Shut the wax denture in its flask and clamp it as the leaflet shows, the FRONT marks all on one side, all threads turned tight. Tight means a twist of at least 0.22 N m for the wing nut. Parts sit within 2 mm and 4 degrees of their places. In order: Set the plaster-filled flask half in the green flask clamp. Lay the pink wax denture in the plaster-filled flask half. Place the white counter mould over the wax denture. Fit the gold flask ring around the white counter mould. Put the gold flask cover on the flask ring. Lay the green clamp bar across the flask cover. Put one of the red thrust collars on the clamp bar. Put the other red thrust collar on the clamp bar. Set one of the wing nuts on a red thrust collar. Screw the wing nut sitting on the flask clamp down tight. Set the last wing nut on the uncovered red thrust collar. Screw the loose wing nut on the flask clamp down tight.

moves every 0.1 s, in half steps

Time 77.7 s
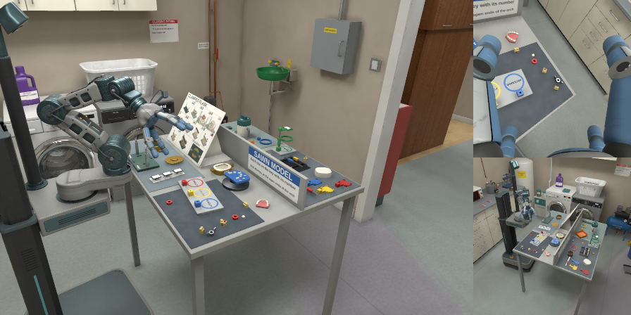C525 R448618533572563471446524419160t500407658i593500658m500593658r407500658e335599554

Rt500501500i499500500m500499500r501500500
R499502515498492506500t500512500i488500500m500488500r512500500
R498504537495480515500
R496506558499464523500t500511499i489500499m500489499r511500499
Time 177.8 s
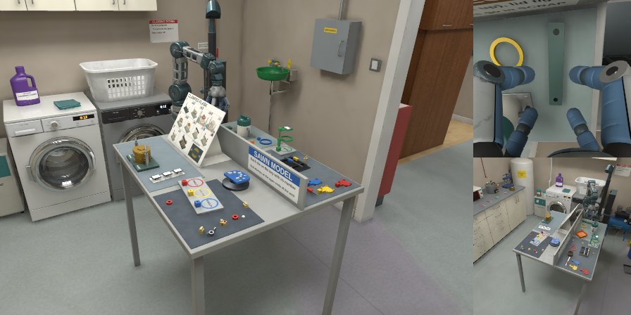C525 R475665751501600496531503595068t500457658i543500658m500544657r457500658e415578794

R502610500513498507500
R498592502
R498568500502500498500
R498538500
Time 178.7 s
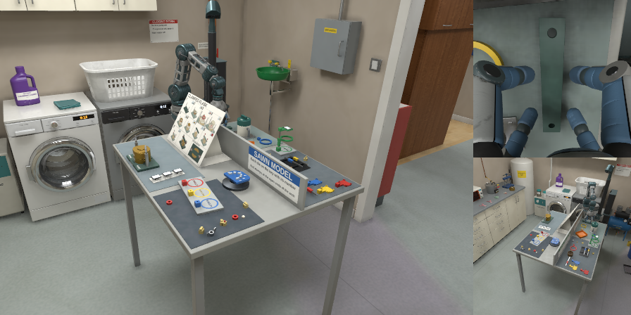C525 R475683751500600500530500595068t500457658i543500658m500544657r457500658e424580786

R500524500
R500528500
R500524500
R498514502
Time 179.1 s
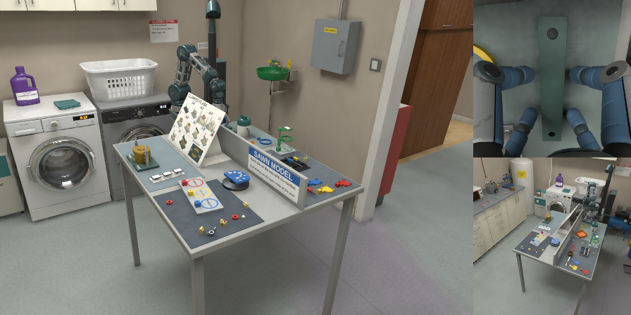C525 R475688751500600500530500595068t500457658i543500658m500544657r457500658e427581785

R500506500
R500500500498502500500
hold
R500500502500500500500
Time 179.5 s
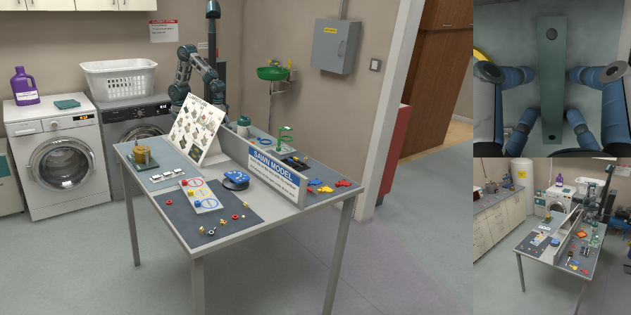C525 R475689751500600499531500595068t500457658i543500658m500544657r457500658e427581785

R500500500t500505500i495500500m500495500r505500500
hold
Rt500505500i495500500r505500500
Rt500505500i495500500m500496500r505500500
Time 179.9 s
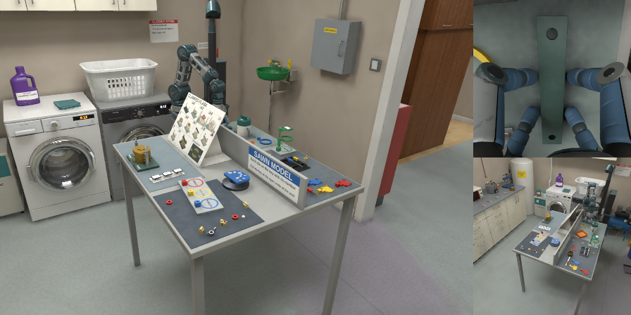C525 R475689751500600500530500595059t500461658i539500658m500539657r461500658e427581785

Rt500505500i495500500m500496500r505500500
Rt500505500i495500500m500496500r505500500
Rt500505500i495500500m500496500r505500500
Rt500500499i499500500m500496500r501500500
Rt500502499i498500499m500499500r502500499
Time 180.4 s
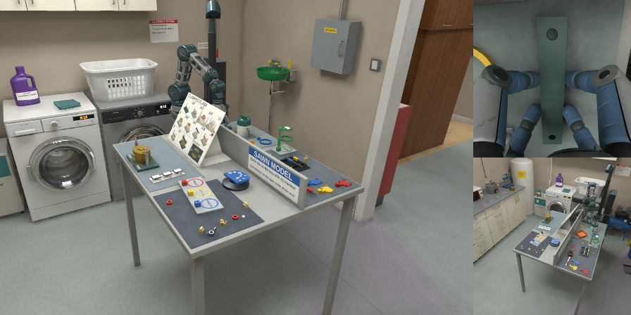C525 R475689751500600500530500595050t500466658i535500658m500535657r466500658e427581785

Rt500507497i490500496m500492497r510500496
Rt500513496i482500493m500484494r518500493
Rt500516495i477500491m500479492r523500491
Rt500514495m500480492
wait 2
R500476500
R500450500
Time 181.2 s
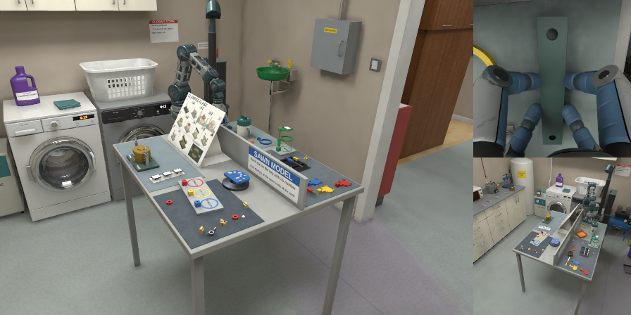C525 R475687751500600500530500595045t500469657i532500657m500533657r469500657e426581785

R500424500
R498406500496502497500
R498394498487502492500
R496390499477504483500
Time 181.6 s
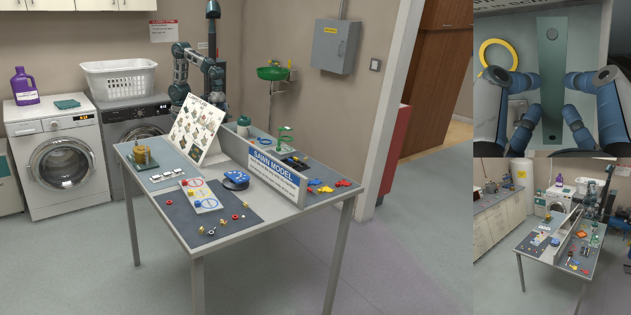C525 R475667751504600493532505595045t500469657i532500657m500533657r469500657e417579791

R492388500462506475500
R490390498453508467500
R494394487452508465500
R499400475455510467500
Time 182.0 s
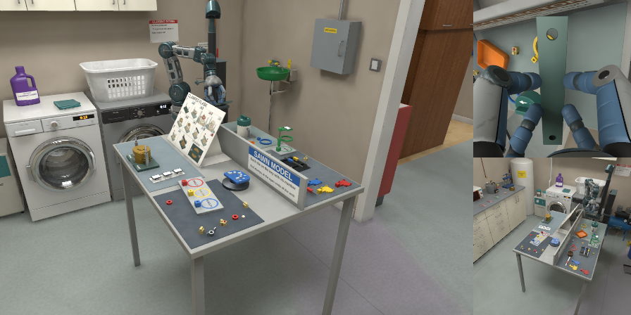C525 R474644748526589462541526588045t500469657i532500657m500533657r469500657e395580801

R503404462466514473500
R502404458477516479500
R489398461491520484500
R475396471500526488500
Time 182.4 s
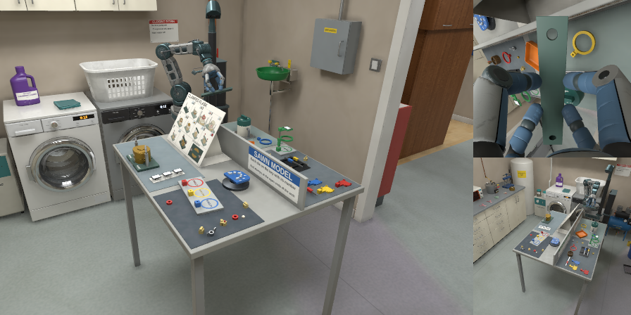C525 R473623740532579447556530578045t500469657i532500657m500533657r469500657e390582800

R458402474507534485500
R450410472510542481500
R443428459510552478500
R441448444511558476500
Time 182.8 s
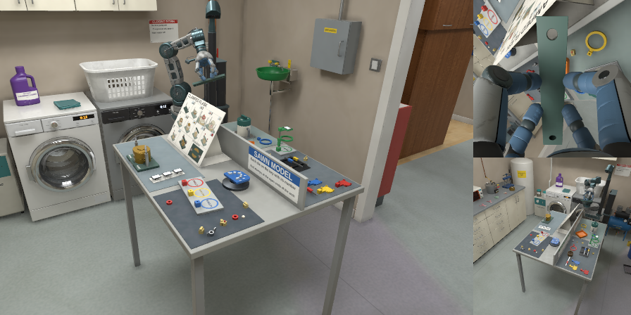C525 R462607733526579444581514557045t500469657i532500657m500533657r469500657e396580799

R442470430511562474500
R443486424509562471500
R443496422508562469500
R443498422508562467500
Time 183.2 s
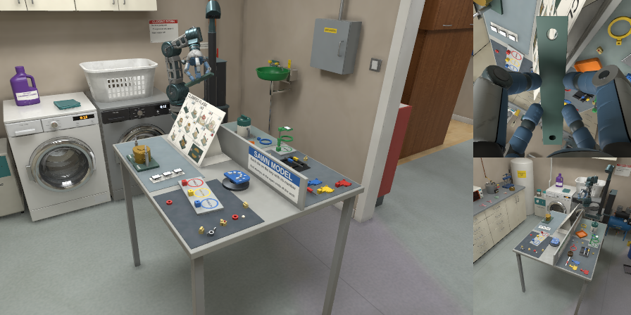C525 R449604717516579441598492516045t500469657i532500657m500533657r469500657e400579801

R443500424506560467500
R443502424506560467500m501480492r520500492
R443506424504560466500
R445512423500560465500
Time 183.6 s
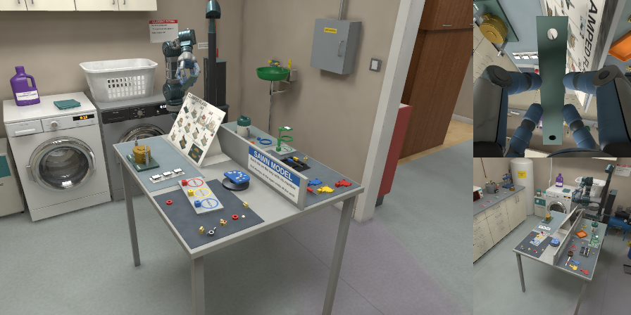C525 R437606700509579440591468472045t500469657i532500657m500533657r469500657e402578797

R447526425492556464500
R449540436484550464500
R463548457485536473500
R482546478487518481500
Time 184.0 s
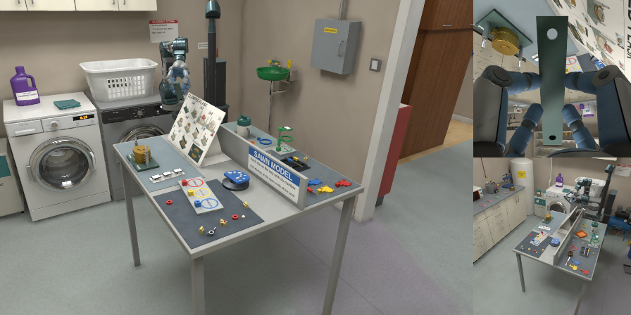C525 R428614688505572431569448449045t500469657i532500657m500533657r469500657e397579796

R497530493493506493500
Rm501480491
R504498503m501480491
Rm501480491
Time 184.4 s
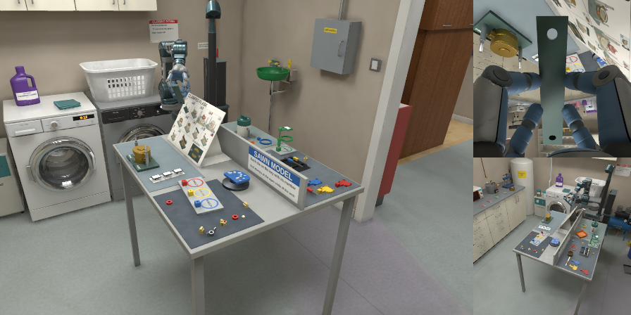C525 R428617687505571430567445450045t500468657i532500657m500533657r469500657e395579797

Rm501480491
Rm501480492 B501500500
Rm501480492 B506500500
Rm501480491 B513500501
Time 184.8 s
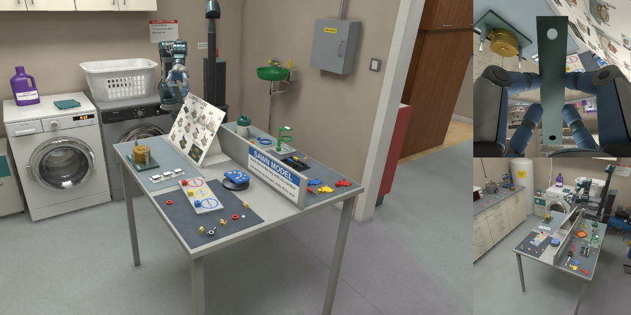C525 R427617687505571430567446450045t500468657i532500657m500533657r469500657e394579797

Rm501480491 B520500501
Rm501480491 B527500502
Rm501480491 B533500503
R498496500498500498500m501480491 B538500503
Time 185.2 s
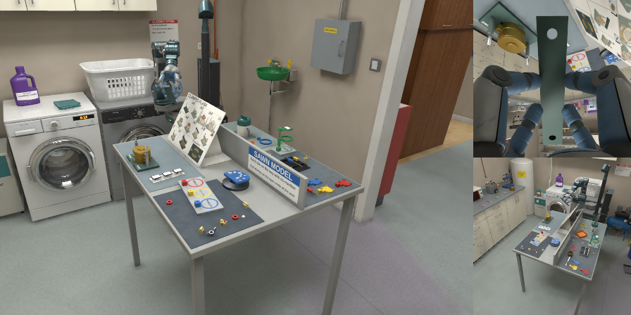C525 R416617680505571430567445450045t500468657i532500657m500533657r469500657e385579791

Rm502480491 B544500503
Rm502480491 B550500504
R498498502m502480491 B555500504
Rm502480491 B558500504
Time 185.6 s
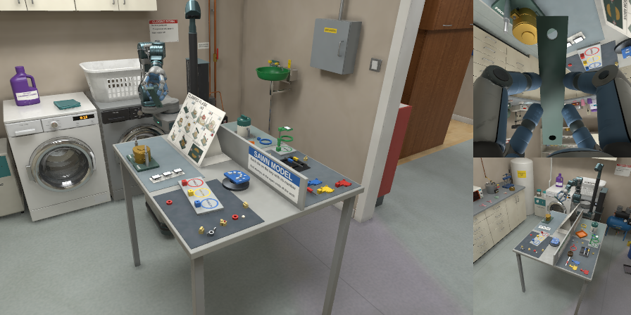C525 R401617670507571430567445451045t500468657i532500657m500533657r469500657e367579780

Ri479499491m502480491 B562500504
Ri479499491m502480491 B566501505
Ri479499491m502480491 B568501505
Ri479499491m502480491 B570500504
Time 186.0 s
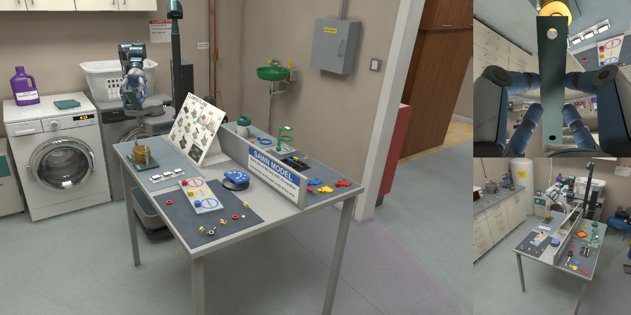C525 R376617653508571430568445452045t500468657i532500657m500533657r469500657e343579764

Ri479499491m502480491 B571500502
Ri479499491m502480491 B572500504
Ri479499491m502480491 B572501505
Ri479499491m502480491r520499491 B571501506
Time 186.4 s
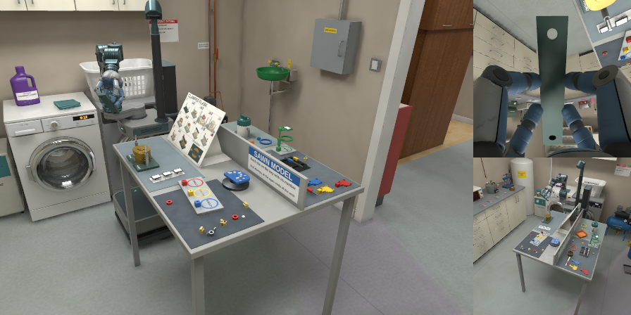C525 R355617638509571430569445453045t500468657i532500657m500533657r469500657e317579747

Ri479499491m502480491r520499491 B570500504
Ri479499491m502480491r520499491 B568500502
Ri479499491m502480491 B566500504
Ri479499491m502480491 B562500505
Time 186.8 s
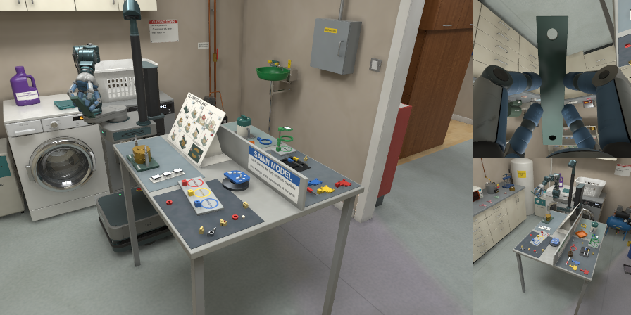C525 R329617620510571430569445454045t500468657i532500657m500533657r469500657e293579730

Ri479499491m502480491 B558500504
Ri479499491m502480491r520499491 B554500504
Ri479499491m502480491r520499491 B550500504
Ri479499491m502480491r520499491 B544500504
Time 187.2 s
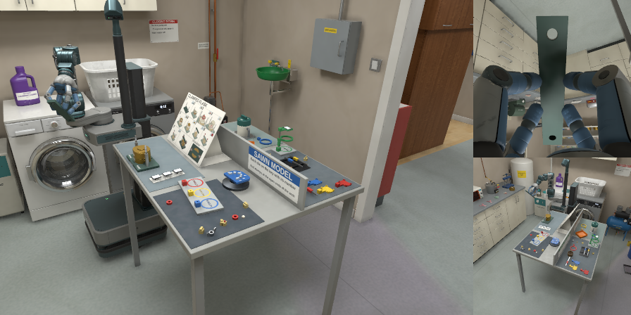C525 R311617607510571430570445454045t500468657i532500657m500533657r469500657e273579716

Ri479499491m502480491r520499491 B538500503
Ri479499491m502480491r520499491 B532500502
Ri479499491m502480491r520499491 B526500502
Ri479499491m502480491r520499491 B520500501
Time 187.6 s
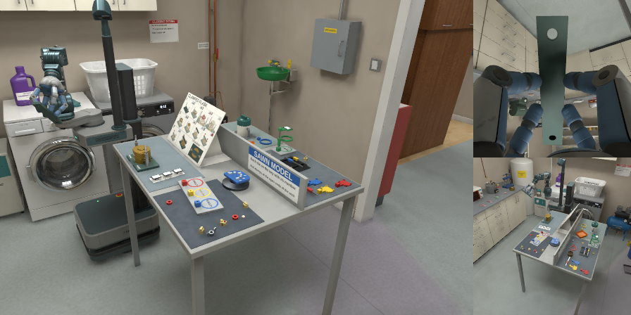C525 R301617599511571430570445455045t500468657i532500657m500533657r469500657e261579708

Ri479499491m502480491r520499491 B513500501
Ri479499491m502480491r520499491 B506500500
Ri479499491m502480491r520499491 B503500502
Ri479499491m502480491r520499491 B504500507
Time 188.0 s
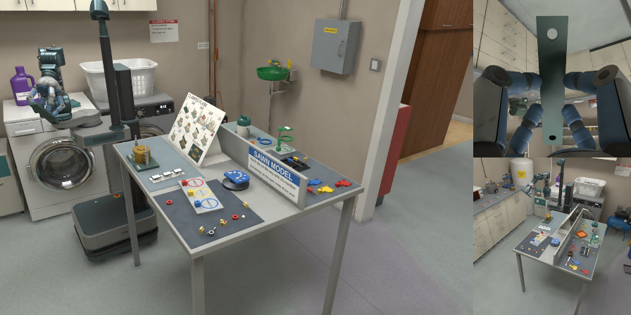C525 R300617598511571430570445455045t500468657i532500657m500533657r469500657e258579705

Ri479499491m502480491r520499491 B507500514
Ri479499491m502480491r520499491 B511501522
Ri479499491m503480491r520499491 B515501529
R502498501i479499491m503480491r520499491 B518501535
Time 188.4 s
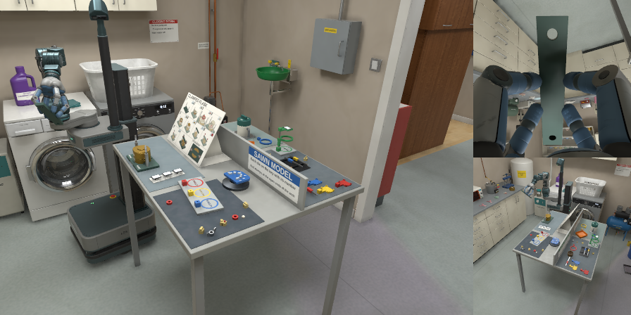C525 R306617596515571431573445460045t500468657i532500657m500533657r469500657e258579701

Ri479499491m503480491r520499492 B521501539
Ri479499491m503480491r520499492 B524501546
Ri479499491m503480491r520499491 B527502552
Ri479499491m503480491r520499491 B530502557
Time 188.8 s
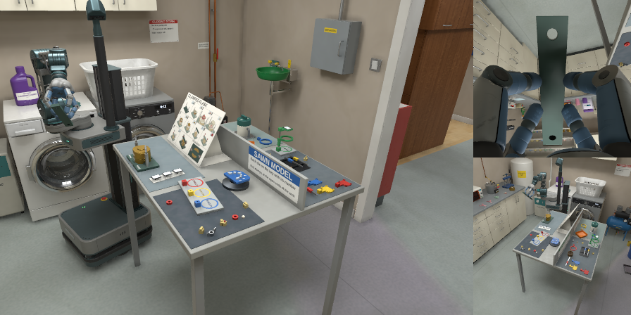C525 R322617594527571434579445472045t500468657i532500657m500533657r469500657e258579690

Ri479499491m503480491r520499491 B533502561
Ri479499491m503480491r520499492 B535502565
R499496502i479499491m503480491r520499492 B537503570
Ri479499491m503480491r520499491 B538503573
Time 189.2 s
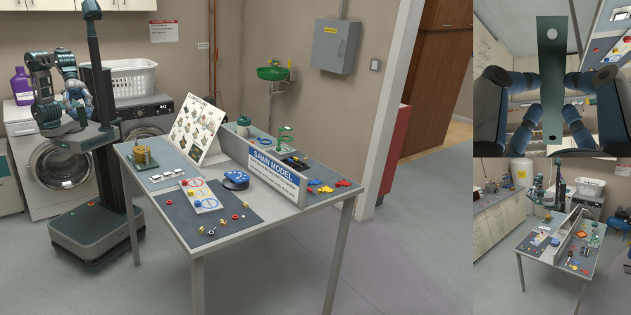C525 R343617594540571441583445489045t500468657i532500657m500533657r469500657e260579676

Ri479499491m503480491r520499491 B540503575
R499498501i479499491m503480491r520499491 B541503577
Ri479499491m503480491r520499492 B542504581
R501498501i478499491m503480491r520499492 B543504583
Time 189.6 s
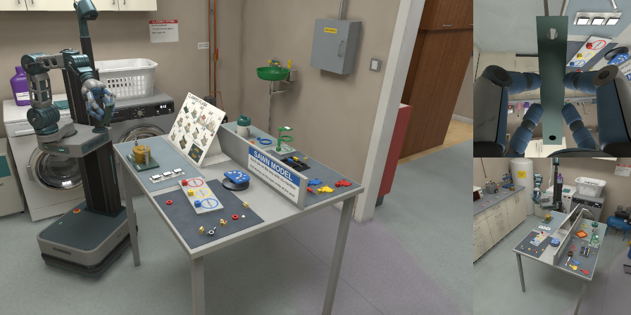C525 R367617600553571453583445510045t500468657i532500657m500533657r469500657e266579659

Ri478499491m503480491r520499492 B544504582
Ri478499491m503480491r520499492 B543504580
Ri478499491m503480491r520498492 B543504581
Ri478498491m503480491r520498492 B543504580
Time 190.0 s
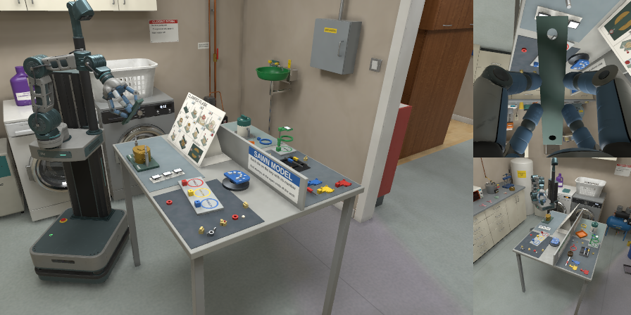C525 R390617612563571468578445530045t500468657i532500657m500533657r469500657e277579644

Ri478498491m503480491r520498492 B542504579
Ri478498491m503480491r520498492 B540504577
Ri478498491m503480491r520498492 B539504574
Ri478498491m503480491r520498492 B538503570
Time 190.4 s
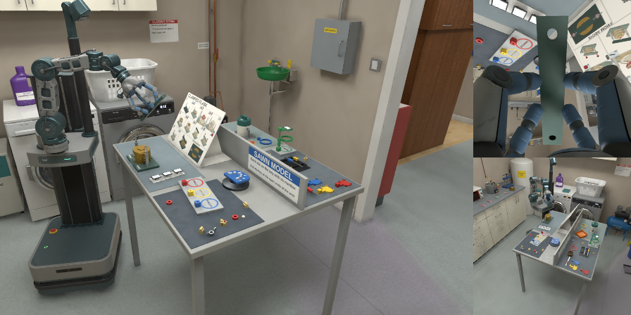C525 R408617629569571484568445548045t500468657i532500657m500533657r469500657e291579632

Ri478498491m503480491r520498492 B536503565
Ri478498491m503480491r520498492 B533503562
Ri478498491m503480491r520498492 B531503558
Ri478498491m503480491r520498492 B529502552
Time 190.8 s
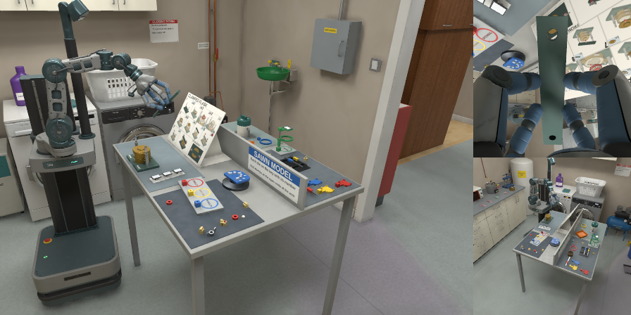C525 R419617645571571498557445561045t500468657i532500657m500533657r469500657e305579625

R498496498i478498491m503480491r520498492 B526502545
Ri478498491m503480491r520498492 B522502540
Ri478498491m503480491r520498492 B519502534
R496498499i478498491m503480491r520498492 B516501528
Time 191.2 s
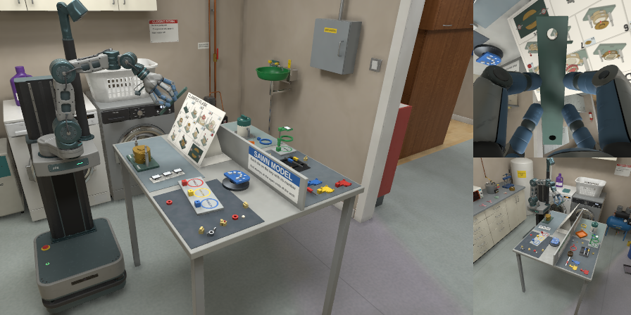C525 R425617657570571507549445567045t500468657i532500657m500533657r469500657e314579622

Ri478498491m503480491r520498492 B513501521
R498496498i478498491m503480491r520498492 B510501516
R498496500i478498491m503480491r520498492 B506501511
Ri478498491m503480491r520498492 B503501506
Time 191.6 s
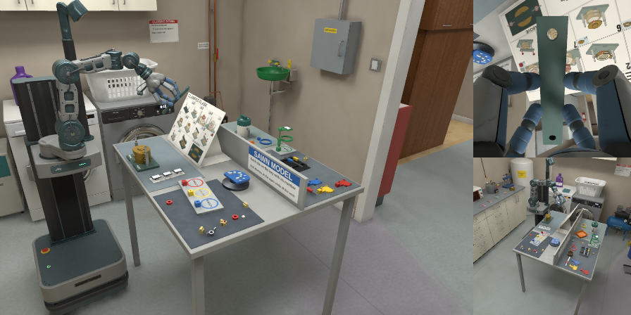C525 R427617659570571509546445569045t500468657i532500657m500533657r469500657e318579621

Ri478498491m503480491r520498492 B508501503
Ri478498491m503480491r520498492 B521501503
Ri478498491m503480491r520498492 B536501499
Ri478498491m503480491r519498492 B546500492
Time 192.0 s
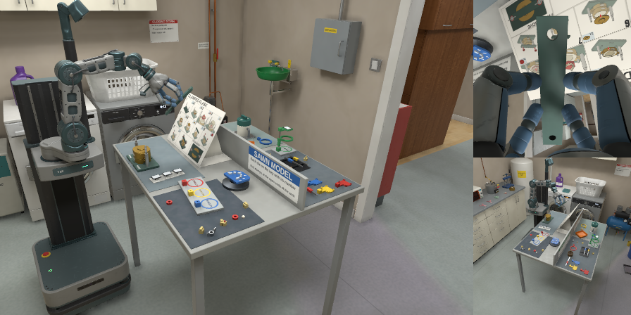C525 R433617654570571511544445571045t500468657i532500657m500533657r469500657e324579615

R500496494500500500500i478498491m503480491r519498492 B547500490
Ri478498491m503480491r519498492 B539499490
R496496505i478498491m503480491r520498492 B524499491
Ri478498491m503480491r519498492
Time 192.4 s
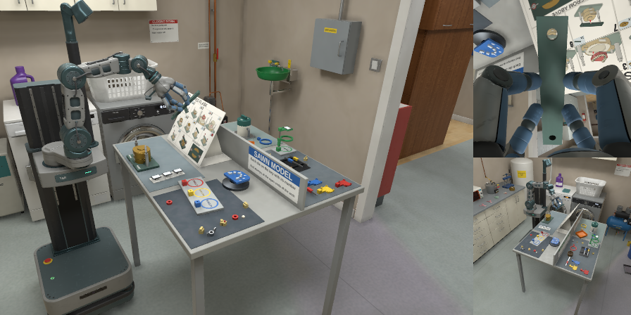C525 R441617640570571511545445570045t500468657i532500657m500532657r469500657e333579600

Ri478498491m503480491r519498492
Ri478498491m503480491r519498492
Ri478498491m503480491r519498492
Ri478498491m503480491r519498492
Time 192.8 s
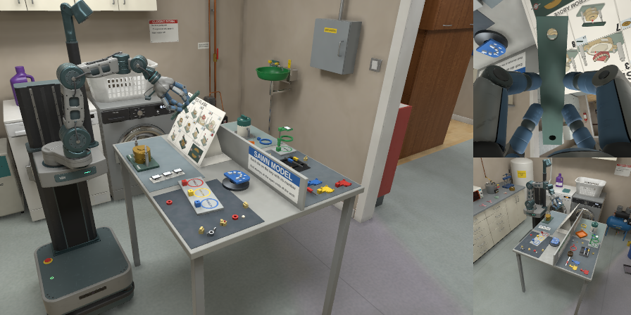C525 R441617639570571510546445570045t500468657i532500657m500532657r469500657e333579600

Ri478498491m503480491r519498492
Ri478498491m503480491r519498492
Ri478498490m503480491r519498492
Ri478498490m503480491r519498492
Ri478498490m503480491r519498492
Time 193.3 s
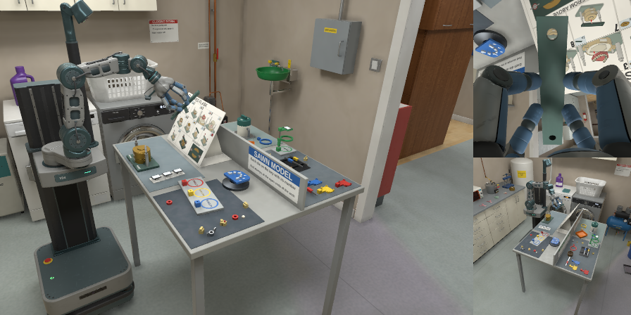C525 R441617640570571510546445570045t500468657i532500657m500532657r469500657e333579600

R496498499i478498491m503480491r519498492 B500500500
R476504498508510510500i478498491m503480491r519498492
R450510495515520522500i478498491m503480491r519498492
R423520493525532525500i478498491m503480491r519498492
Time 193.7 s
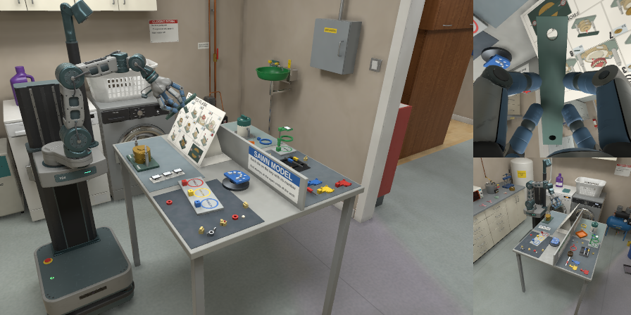C525 R434619640564577509557445561045t500468657i532500657m500532657r469500657e332578600

R404530490532540521500i478498491m503480491r519498492
R392536487533546523500i478498491m503480491r519498492
R392538487530548528500i478498491m503480491r519498492
R401544491523548541500i478498491m503480492r519498492
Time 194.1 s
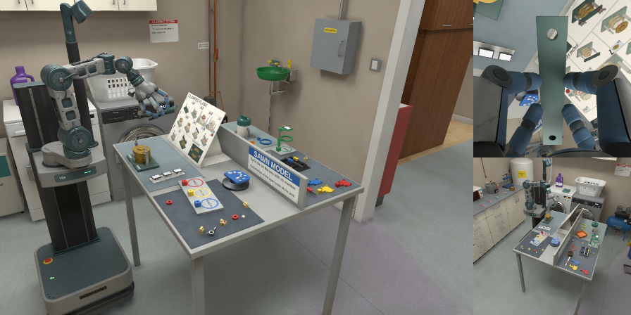C525 R412627637552585508582448525045t500468657i532500657m500532656r469500657e323578592

R409546493515548553500t500512496i478498491m503480492r519498492
R417552493509546560500i478498491m503480492r519498492
R423560495505544563500i478498491m503480491r519498492
R432574491501540554500t500513495i478498491m503480491r519498492
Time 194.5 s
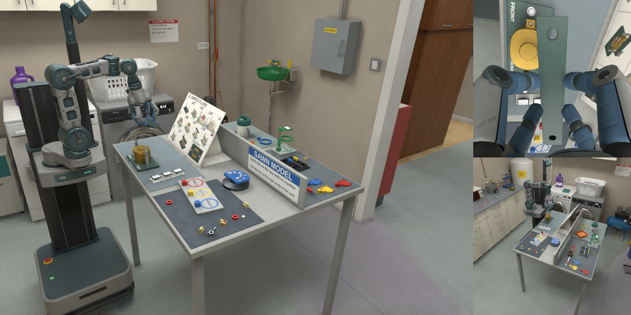C525 R394640636514599502599486492045t500468657i532500657m500532657r469500657e325578594

R441584489498534539500i478498491m503480491r519498492
R459582492498522522500i478498491m503480491r519498492
R478568497499510510500i478498491m503480491r519498492
R492542500i478498491m503480491r519498492
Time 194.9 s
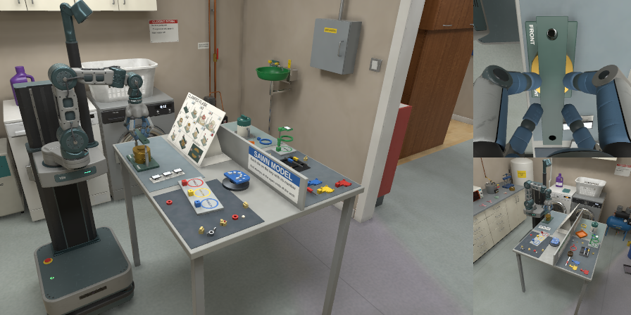C525 R387656635501600500598499478045t500468657i532500657m500532657r469500657e327578595

Ri478498491m503480491r519498492
Ri478498491m503480491r519498492
Ri478498490m503480491r519498492
Ri478498490m503480491r519498492
R500498498i478498491m503480491r519498492
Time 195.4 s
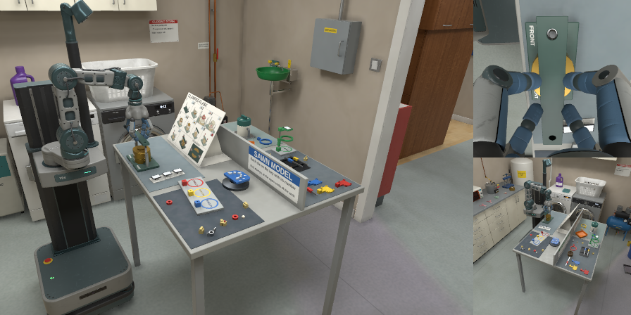C525 R387657635501600500598499478045t500468657i532500657m500532657r469500657e327578595

R500500498501500502500i478498491m503480491r519498492
R500502498i478498491m503480491r519498492
R500508498i478498491m503480491r519497492
R500512500i478498491m503480491r519497492
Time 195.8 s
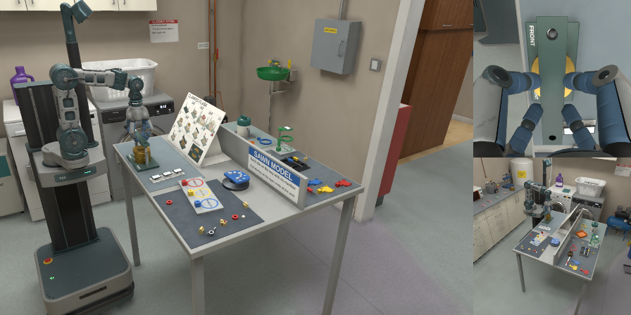C525 R387658634500600501598501478045t500468657i532500657m500532657r469500657e328578595

Ri478497491m503480491r519497492
Ri478497491m503480491r519497492
Ri478497491m503480491r519497492
Ri478497491m503480491r519497492
Ri478497491m503480491r519497492
R500506500i478497491m503480491r519497492
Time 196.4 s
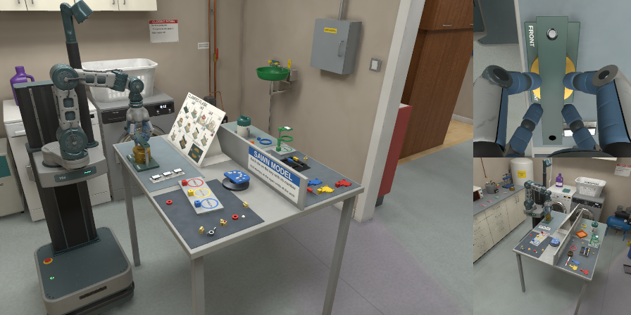C525 R387660634500600501598501478045t500468657i532500657m500532657r469500657e328578595

R498518500i478497491m503480491r519497492
R498526500i478497491m503480491r519497492
R500526500i478497491m503480491r519497492
R500526500i478497491m503480491r519497492
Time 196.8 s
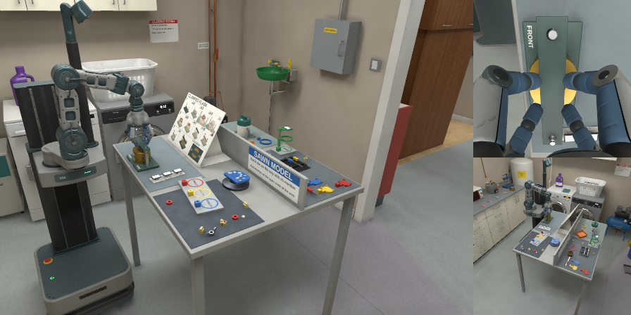C525 R387664634500600501598501478045t500468657i532500657m500532657r469500657e330578596

R498524500i478497491m503480491r519497492
R498514500i478497491m504480491r519497492
Ri478497491m504480491r519497492
Ri478497491m504480491r519497492
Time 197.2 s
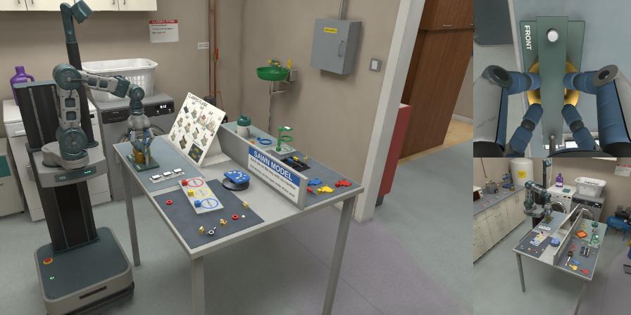C525 R387669634500600501598501478045t500468657i532500657m500532656r469500657e331579597

Ri478497491m504480492r519497492
Ri478497491m504480492r519497492
R500500500t500508497i486498495m502488495r512498496
Rt500501499i498500499m500498499r502500499
Rt500498500i502500500m500502500r498500500
Rt500496500i504500500m500503500r496500500
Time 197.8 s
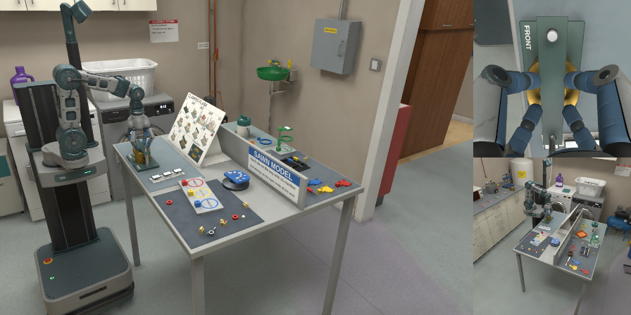C525 R387669635500600501598500478047t500467657i533500657m500534657r468500657e331579597

Rt500492500i507500500m500507500r492500500
Rt500491500i508500500m500509500r491500500
Rt500494500i506500500
Rt500498500i502500500m500502500r497500500
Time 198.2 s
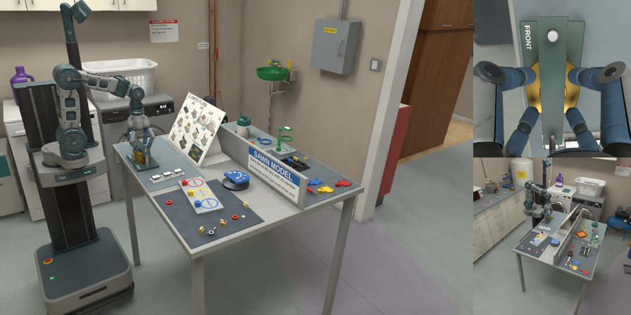C525 R387669634500600501598500478065t500458657i542500657m500542657r459500657e331579597

R500492500t500510500i490500500m500490500r511500500
R500470498t500511500i488500500
R505450487500502500500t500511500i488500500m500489500r512500500
R520440464500506500500t500504500i495500500m500495500r505500500
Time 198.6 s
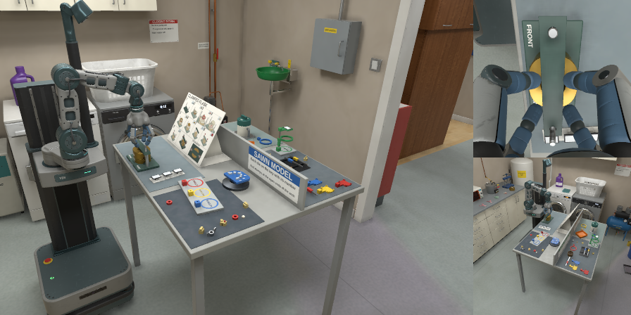C525 R387663634500600501598500478046t500468657i532500657m500533657r468500657e329578595

R534442440500510494500t500504500i496500500m500496500r504500500
R543454422501514482500m500496500
R545466414498516467500t500501500i497500499m500498500r503500499
R546474409496516451500t500507498i488500496m500490497r512500496
